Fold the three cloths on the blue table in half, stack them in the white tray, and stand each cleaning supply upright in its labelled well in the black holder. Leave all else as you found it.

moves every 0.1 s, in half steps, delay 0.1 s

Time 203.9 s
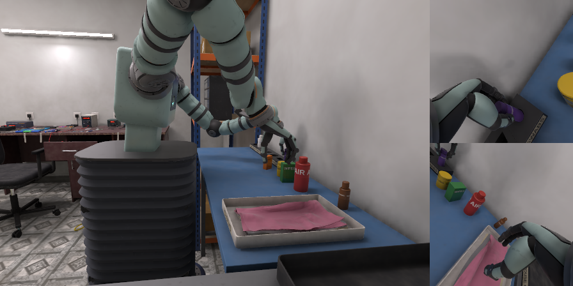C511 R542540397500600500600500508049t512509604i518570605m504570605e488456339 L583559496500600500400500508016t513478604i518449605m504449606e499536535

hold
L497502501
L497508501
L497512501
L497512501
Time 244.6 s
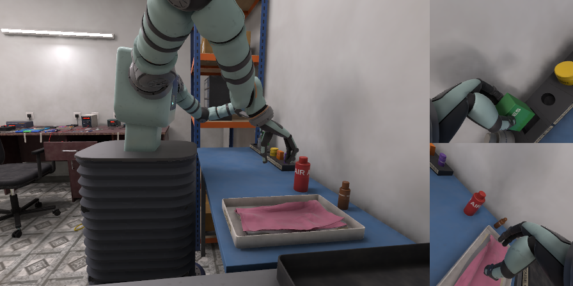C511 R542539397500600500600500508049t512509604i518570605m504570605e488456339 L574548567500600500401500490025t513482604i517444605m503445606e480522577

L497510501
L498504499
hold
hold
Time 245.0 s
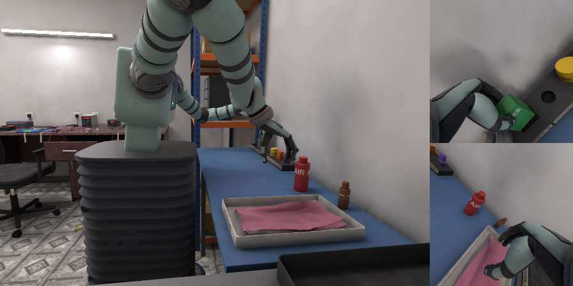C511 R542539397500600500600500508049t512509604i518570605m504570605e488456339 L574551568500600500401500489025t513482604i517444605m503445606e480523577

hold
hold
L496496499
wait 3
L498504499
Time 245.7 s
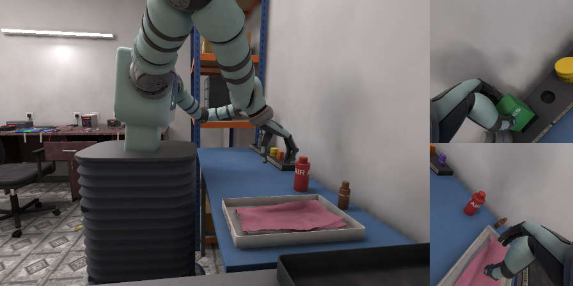C511 R542539397500600500600500508049t512509604i518570605m504570605e488456339 L574551567500600500401500489025t513482604i517444605m503445606e479523577

L498510499
L498506499
hold
hold
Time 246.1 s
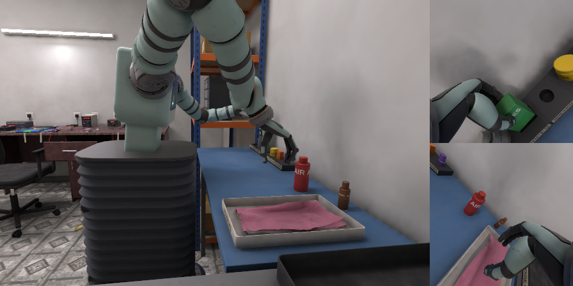C511 R542540397500600500600500508049t512509604i518570605m504570605e488456339 L574553567500600500401500489025t513482604i517444605m503445606e479524576

L498498499500504500500
L498500499500506500500
L497502501
L497504501
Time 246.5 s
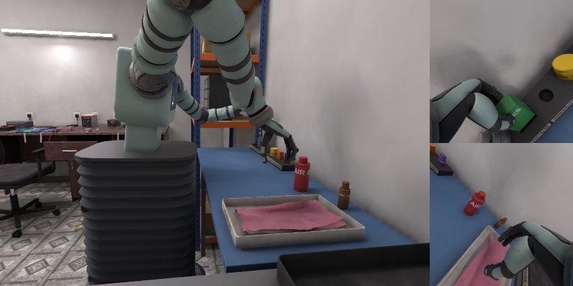C511 R542539397500600500600500508049t512509604i518570605m504570605e488456339 L574553567500600500400500491025t513482604i517444605m503445606e479524577

L498504499
L498504499
L498504499
L498504499
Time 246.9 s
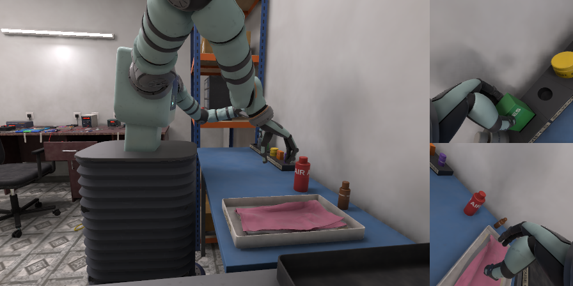C511 R542539397500600500600500508049t512509604i518570605m504570605e488456339 L574555568500600500400500491025t513482604i517444605m503445606e479524576

hold
hold
hold
L498502499
L498508499
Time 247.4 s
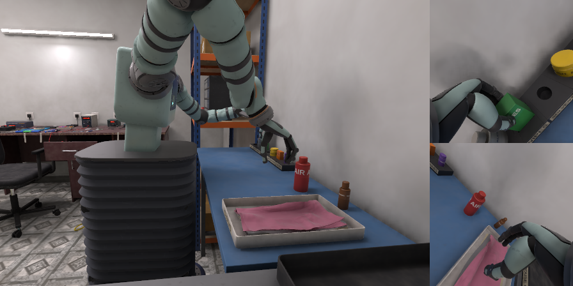C511 R542539397500600500600500508049t512509604i518570605m504570605e488456339 L574556568500600500400500491025t513482604i517444605m503445606e479525576

L498512499t499487497
L498512499
L496508499
L496506499
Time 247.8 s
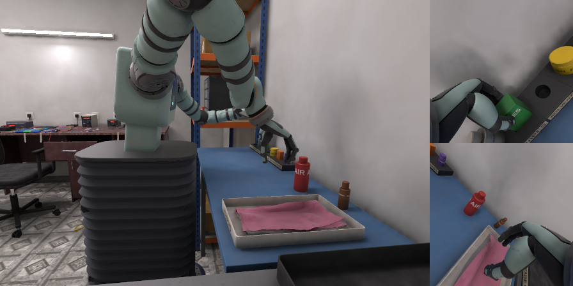C511 R542540397500600500600500508049t512509604i518570605m504570605e488456339 L574559568500600500400500491025t512482604i517444605m503444606e478526575

L498504499
hold
L498498499
hold
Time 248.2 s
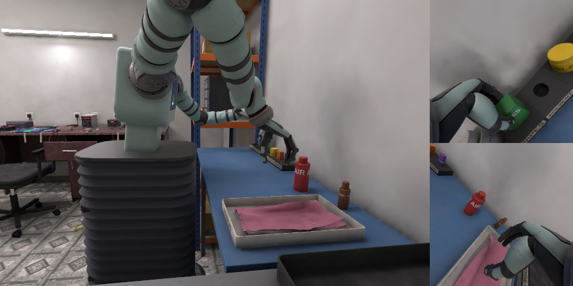C511 R542540397500600500600500508049t512509604i518570605m504570605e488456339 L574560567500600500400500491025t512482604i517444605m503444606e478526575

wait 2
Lt500494499i500504499m500503499
Lt501500500i500501500m500501500
Lt500501500i500499500m500499500
Lt500501500i500498500m500498500
Lt500501500i500497500m500497500
Lt500502500i500497500m500497500
Lt500508500i500491500m500489499
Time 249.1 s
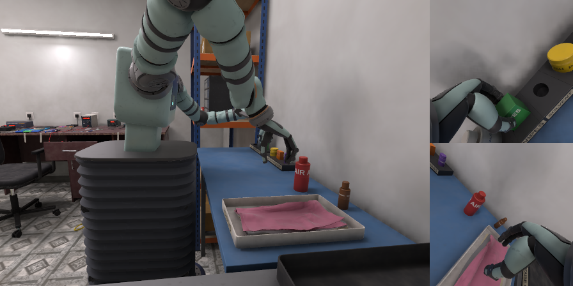C511 R542539397500600500600500508049t512509604i518570605m504570605e488456339 L574560567500600500400500491030t513484605i517441605m503442606e478526575

Lt500508500i500491500
Lt500505500
Lt500501500
L497498501t500499500i500498500
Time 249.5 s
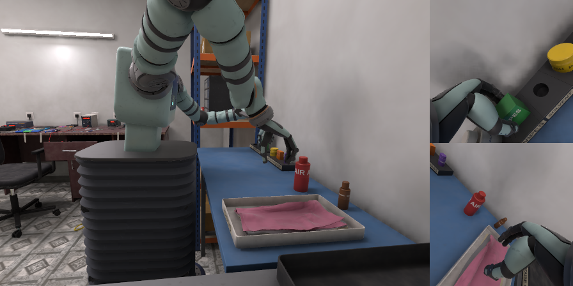C511 R542540397500600500600500508049t512509604i518570605m504570605e488456339 L574560567500600500400500491047t512491605i517432605m503432605e478526575

hold
hold
hold
L498486499
L498476499
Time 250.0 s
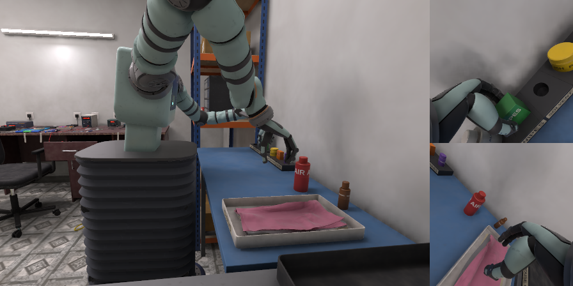C511 R542540397500600500600500508049t512509604i518570605m504570605e488456339 L574560568500600500400500491046t512490605i517431605m503431605e478526575

L498472499
L498472499e507498498
L499472497
L498474499
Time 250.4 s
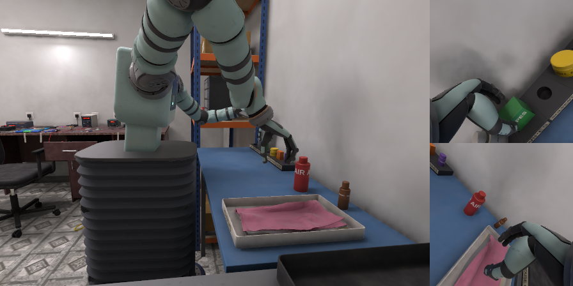C511 R542540397500600500600500508049t512509604i518570605m504570605e488456339 L574555568500600500400500491046t512490605i517431605m503431605e479525576

L498476499
L499478497
L497480491500502500500
L496484482500504500500
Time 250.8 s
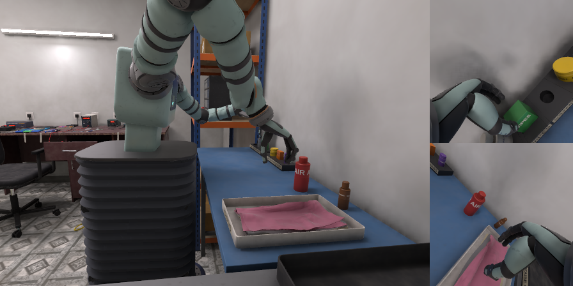C511 R542539397500600500600500508049t512509604i518570605m504570605e488456339 L574550567500600500400500491046t512490605i517431605m503431605e480524576

L494486466500508500500
L493486451500510500500t500501500i500499500m500499500
L491486438500512500500
L493486428500514500500t500502500i500498500m500498500
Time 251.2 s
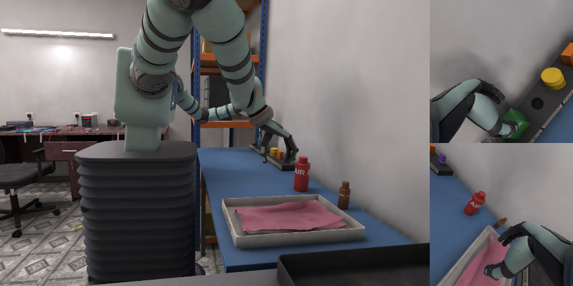C511 R542539397500600500600500508049t512509604i518570605m504570605e488456339 L572547557500600500400500499047t512491605i517431605m503431605e481524576

L493488422500514500500
L493488422500516500500i500498500m500498500
L495488420498518499500
L498488417498518499500t500502500m500498500
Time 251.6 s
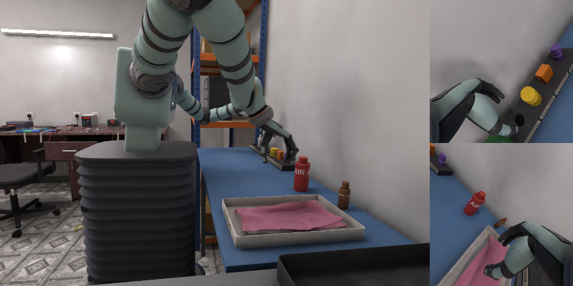C511 R542540397500600500600500508049t512509604i518570605m504570605e488456339 L571546541500600501400500510050t512492605i517429605m503429605e483525573

L499488415500520500500i500499500
L498488411500522500500t500502500i500498500
L498486404498524499500e537508458
L501488403497526501500t500502500i500498500m500498500
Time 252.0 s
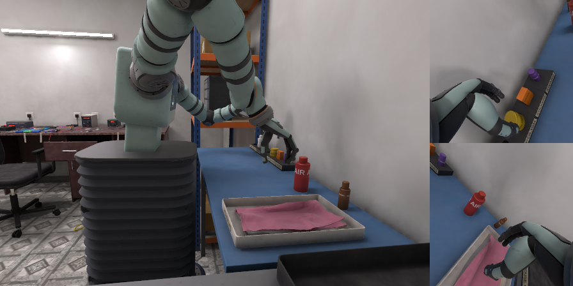C511 R542540397500600500600500508049t512509604i518570605m504570605e488456339 L571543522500600501403500525054t512494605i518427605m503428605e490525567

L501490401500526500500
L501490401500524500500t500502500i500498500
L503490402498524499500
L503490404498524499500t500502500m501498500
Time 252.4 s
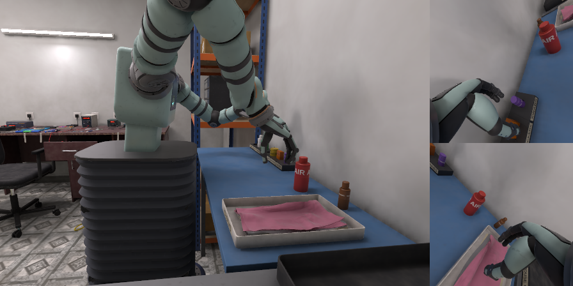C511 R542540397500600500600500508049t512509604i518570605m504570605e488456339 L571542499500600501410500543057t512495605i518426605m503426605e499526557

L502492406500522500500i500499500
L503492408500520500500t500502500i500498500m500498500
L504492413498518499500e527496437
L505494417498518499500t500502500m500498500
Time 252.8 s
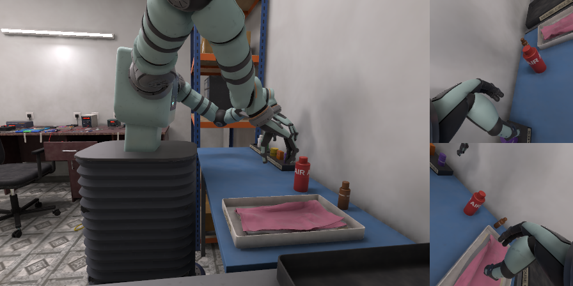C511 R542540397500600500600500508049t512509604i518570605m504570605e488456339 L572541476500600501419499559061t512497605i518424606m503424605e508524540

L503496421498516499500i500499500
L502496425498514499500i500499500
L504494432498512499500
L505494436501512498500t500501500i500499500m500499500
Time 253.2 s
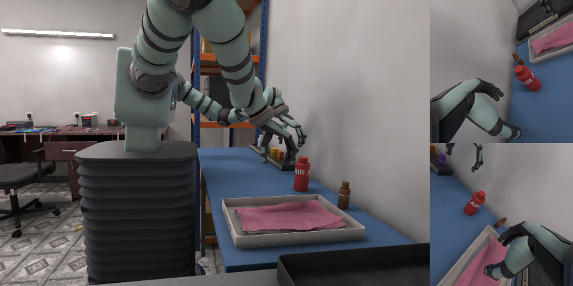C511 R542540397500600500600500508049t512509604i518570605m504570605e488456339 L573540460499600500426499567063t512498605i518423606m504422605e511522531

L503496442501512498500e517476461
L503496448498510499500e518470472
L503496454498508499500e518466477
L503496461498508499500i500499500e516468478
